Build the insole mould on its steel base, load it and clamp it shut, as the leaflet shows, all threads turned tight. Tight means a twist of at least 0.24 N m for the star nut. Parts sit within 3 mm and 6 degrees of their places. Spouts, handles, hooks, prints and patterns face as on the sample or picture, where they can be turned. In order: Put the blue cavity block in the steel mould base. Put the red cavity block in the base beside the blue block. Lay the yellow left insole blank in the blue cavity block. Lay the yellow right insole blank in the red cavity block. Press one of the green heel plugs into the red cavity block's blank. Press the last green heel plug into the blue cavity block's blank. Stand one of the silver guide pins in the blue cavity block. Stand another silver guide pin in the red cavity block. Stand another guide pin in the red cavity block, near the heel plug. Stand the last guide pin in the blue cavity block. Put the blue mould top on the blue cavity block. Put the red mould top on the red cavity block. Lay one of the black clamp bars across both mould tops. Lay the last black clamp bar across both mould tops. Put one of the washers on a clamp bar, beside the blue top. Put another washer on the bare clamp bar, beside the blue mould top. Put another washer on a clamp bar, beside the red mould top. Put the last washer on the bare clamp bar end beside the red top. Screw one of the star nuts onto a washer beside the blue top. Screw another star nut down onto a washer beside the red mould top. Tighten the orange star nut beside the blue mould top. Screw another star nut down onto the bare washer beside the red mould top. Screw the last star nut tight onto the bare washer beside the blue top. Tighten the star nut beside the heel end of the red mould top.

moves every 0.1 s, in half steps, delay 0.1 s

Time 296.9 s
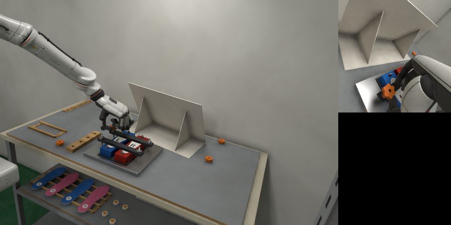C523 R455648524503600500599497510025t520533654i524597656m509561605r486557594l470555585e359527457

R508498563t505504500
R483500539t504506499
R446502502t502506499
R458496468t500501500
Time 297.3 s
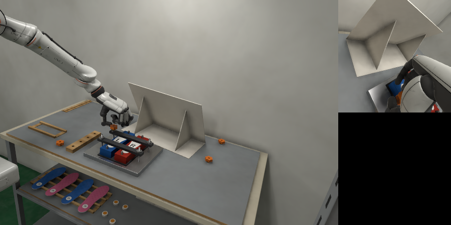C523 R449648531505600499599495510021t525537654i524597656m509561605r486557594l470555585e358528460

R493496449t499499500
R500498438
R490500436i500497499
R517500461i500494498
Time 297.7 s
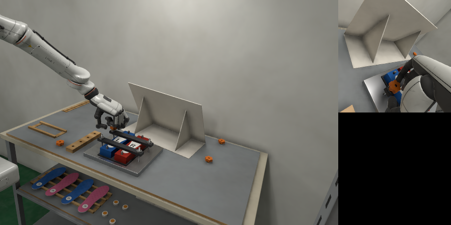C523 R449648521504600500599496510024t524536654i523600657m509561605r486557594l470555585e354526453

R555500494
R541500528i500499500
R503500548
R496496561i500501500
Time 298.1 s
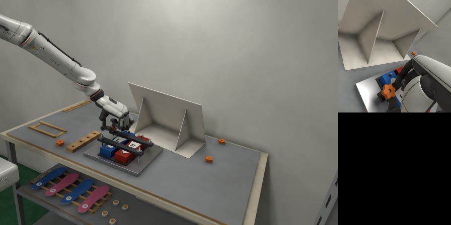C523 R455648524503600500599497510025t520533655i524596656m509561605r486557594l470555585e359527457

R508498563t504504500i500501500
R483500539t504507499
R446500502t502507499
R458496470t500502499
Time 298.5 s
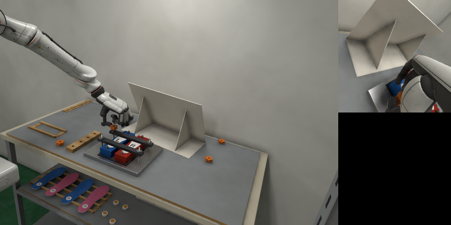C523 R451648532504600499599496510021t525537655i524597656m509561605r486557594l470555585e358528460

R495496450t500499500
R500500438t499498500
R491502434i500497500
R517500461i500494499
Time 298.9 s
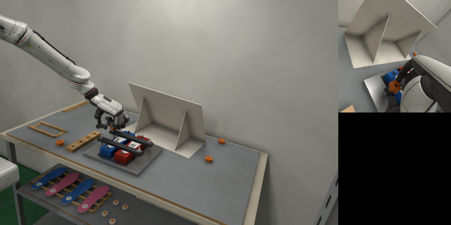C523 R449648520504600500599496510023t524536655i524598657m509561605r486557594l470555585e354526453

R554498496
R541500528i500499500
R503500548i500501500
R496498561
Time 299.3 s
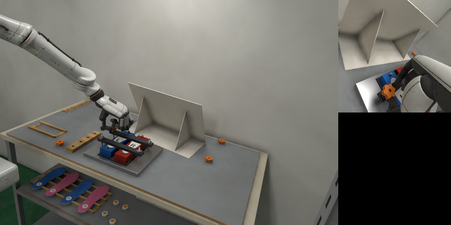C523 R455648524503600500599497510025t520533655i524596656m509561605r486557594l470555585e359527457

R508498563t504504500
R483500537t504507499
R446500504t502507499
R458498470t500502500
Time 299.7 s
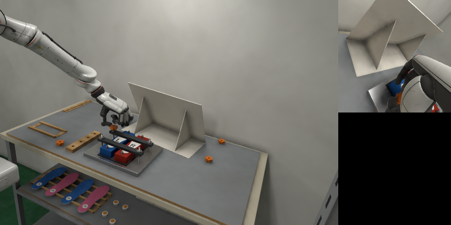C523 R451648532504600499599496510021t525537655i524597656m509561605r486557594l470555585e358528460

R495496450t499499500
R501500436
R489500434
R517498461i500495499
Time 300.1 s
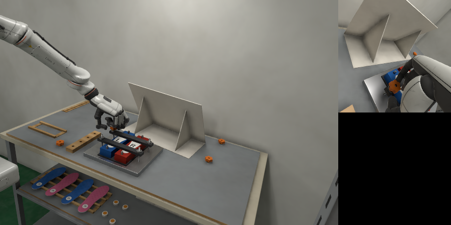C523 R449648519504600500599496510023t524536655i524598657m509561605r486557594l470555585e354526453

R554498496i500495499
R540502530i500499500
R503500548
R498496561
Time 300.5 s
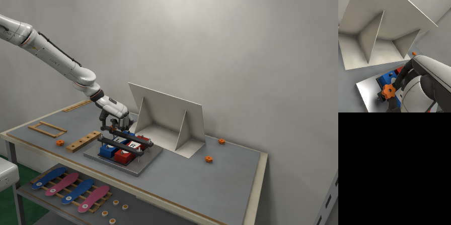C523 R455648524503600500599497510025t520533655i524596656m509561605r486557594l470555585e359527457

R508498561t505504500
R481500539t505507498
R446500504t503508498
R460498470t500502499
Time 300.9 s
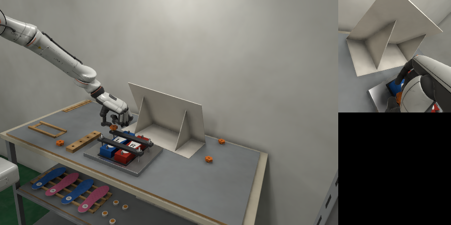C523 R451648532504600499599496510021t525537654i524596656m509561605r486557594l470555585e358528460

R495496450t499500500
R501500436t499498501
R483500432
R480500456t499499500
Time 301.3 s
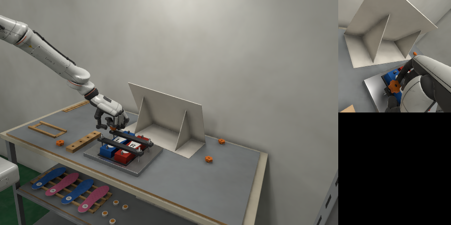C523 R449648521504600500599496510024t524537655i523601657m509561605r486557594l470555585e354526453

Ri501494498
Ri500499500
Ri500499500
R500496498t500498500i500502500
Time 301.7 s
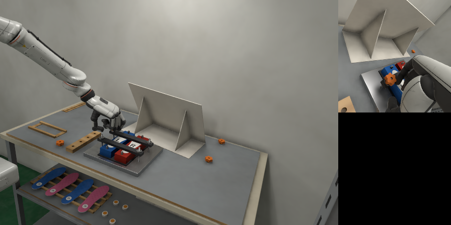C523 R447648519504600500599496510022t524536654i524597656m509561605r486557594l470555585e353525452

R499484498
R496470501
R477464511500498500500i500501500
R454466522
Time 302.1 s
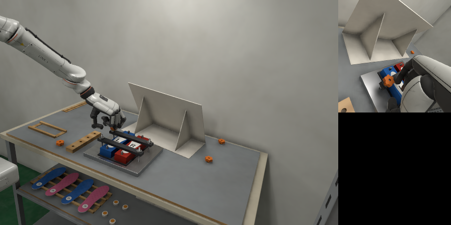C523 R444642521505600500599495511025t523534654i524599656m509561605r486557594l470555585e350524449

R426476534500494500500
R408488542500490500500
R399494546500486502500
R398498548500484502500
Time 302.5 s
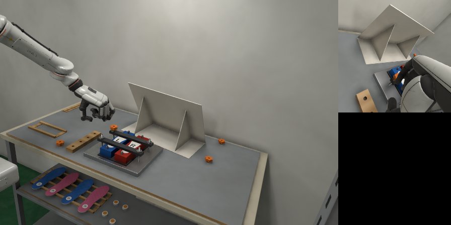C523 R425639530506600500598495518025t523534654i524599656m509561605r486557594l470555585e344523445

R401498546500484502500
R399502544499484504500
R397500546499482504500
R397500544499482504500
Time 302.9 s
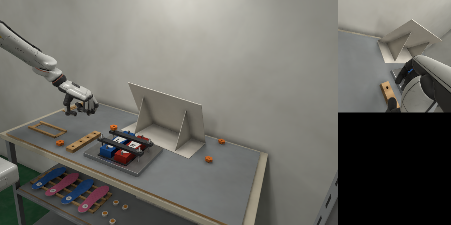C523 R406639539506600500596494528025t523534654i524599656m509561605r486557594l470555585e341523443

R398500542501482504500
R396502541501482504500
R396502539501482502500
R395502537500482502500
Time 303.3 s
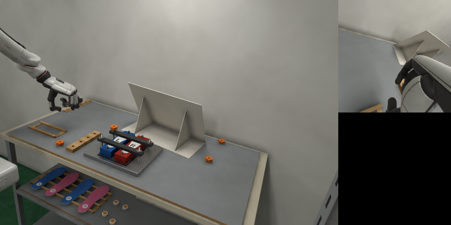C523 R384639549506600501591494540025t523534654i524599656m509561605r486557594l470555585e340523443

R396500533499482504500
R396500533501482504500
R393500534501482504500
R392500532499482504500
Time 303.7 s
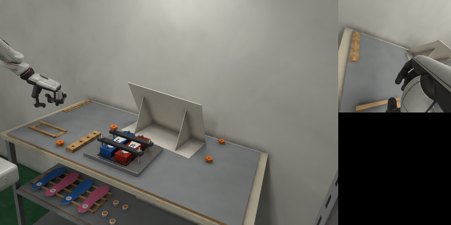C523 R361639557505600502586494552025t523534654i524599656m509561605r486557594l470555585e338523446

R395500529499482504500
R393500528501482504500
R394502524499484504500
R392500524499482504500
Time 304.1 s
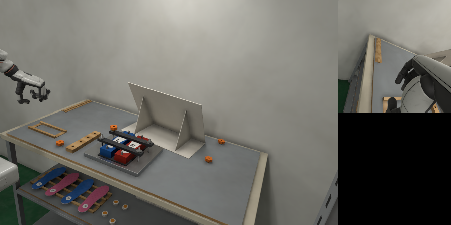C523 R338640563505600502578495562025t523534654i524599656m509561605r486557594l470555585e335524452

R394500522501482502500
R392498522501482502500
R391500518499482504500
R391500518499482504500
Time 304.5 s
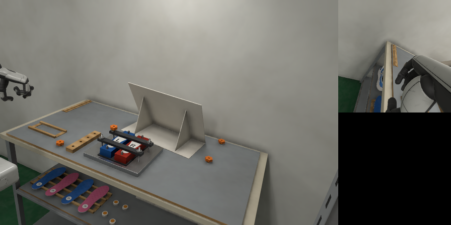C523 R314640568504600502570496571025t523534654i524599656m509561605r486557594l470555585e329526458

R392500516501482502500
R392498514501484502500
R388500513500484502500
R392502512499482504500
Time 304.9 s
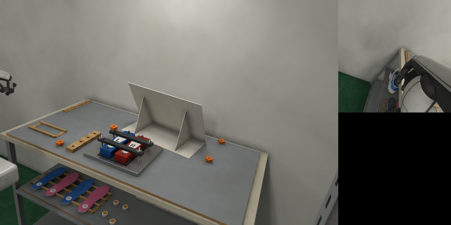C523 R290640572504600503561495579025t523534654i524599656m509561605r486557594l470555585e321529464

R393506510499482504500
R393512510501484502500
R397526509501486502500
R407540509501488502500
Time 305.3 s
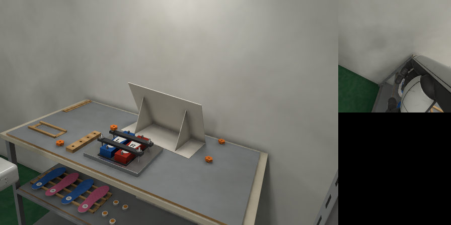C523 R267643574504600503551496586025t523534654i524599656m509561605r486557594l470555585e311534470

R435548505
R464550504501496504500
R487530501
R500508500
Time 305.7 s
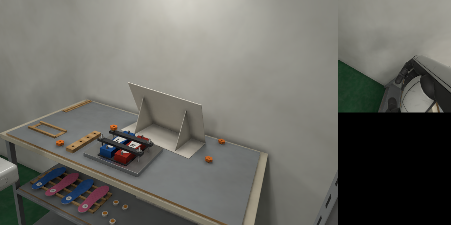C523 R257652576503600503548496588025t523534654i524599656m509561605r486557594l470555585e304539475

hold
R502498499500500500500
R502500499
hold
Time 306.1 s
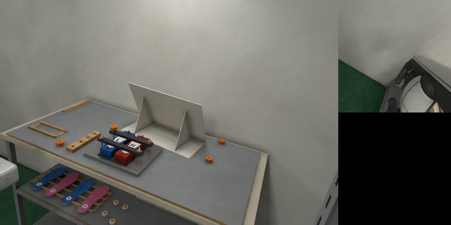C523 R257652576502600503548496588025t523534654i524599656m509561605r486557594l470555585e304539475

B500496500
B500490500
B500482500
B500474499
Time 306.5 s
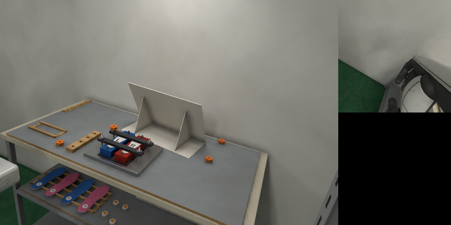C523 R262652573503600503548496588025t523534654i524599656m509561605r486557594l470555585e308539473

B500467499
B500461499
B499456499
B499450499
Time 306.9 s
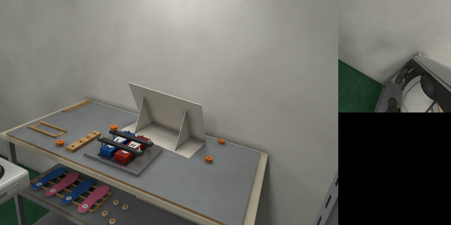C523 R279652566503600503548496587025t523534654i524599656m509561605r486557594l470555585e323539466

B500445499
B500439499
B499436499
B499433499
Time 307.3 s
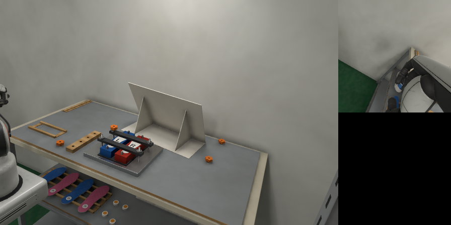C523 R300652556503600503549496587025t523534654i524599656m509561605r486557594l470555585e346539455

B500431498
B500430498
B499428499
B499428499
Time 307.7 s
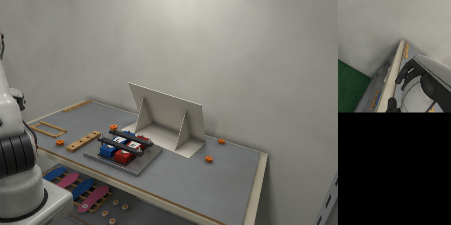C523 R332652541502600503549496587025t523534654i524599656m509561605r486557594l470555585e374539441

B499429499
B500429498
B500432498
B500434499
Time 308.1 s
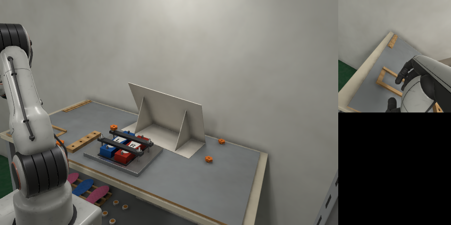C523 R356652530503600503549496587025t523534654i524599656m509561605r486557594l470555585e402539428

B499440499
B499444499
B500448499
B500453499
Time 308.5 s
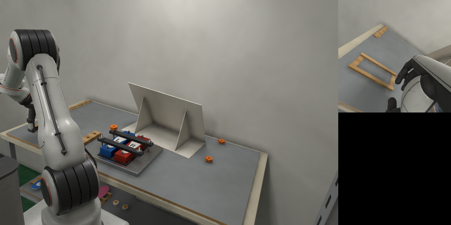C523 R381652518502600503550496587025t523534654i524599656m509561605r486557594l470555585e424539417

B500460499
B499467499
B500473500
B500480500
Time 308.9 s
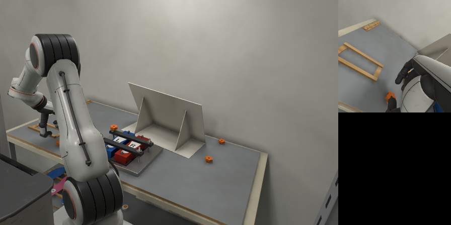C523 R393652512502600503550496587025t523534654i524599656m509561605r486557594l470555585e437539410

B500487500
hold
hold
hold
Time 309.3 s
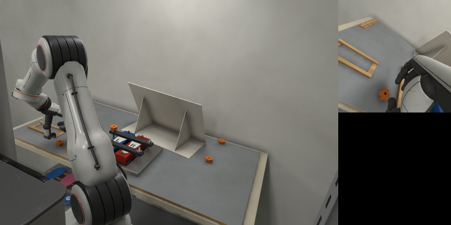C523 R395652511502600503550496587025t523534654i524599656m509561605r486557594l470555585e440539409

R502500499500490500500 B500499500
R502504500500480500500
R501508502500472500500
R501510502500468502500
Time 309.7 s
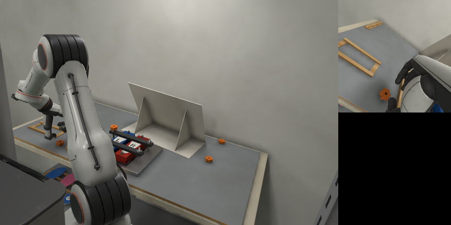C523 R395654511503600503538496592025t523534654i524599656m509561605r486557594l470555585e442538408

R501508502501464502500
R501506502501462502500
R500508502500464500500
R499510504500466500500
